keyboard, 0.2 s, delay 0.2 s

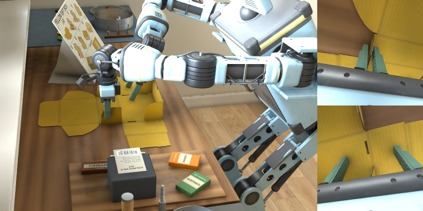R -91 806 1584, -40 91 -8, -18 0 98, 99. L -158 777 1353, -1 100 0, -18 0 98, 11. Base. Camera 823, 1 48 88, 100 -2 0

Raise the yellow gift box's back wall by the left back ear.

L> r1 s1 x8
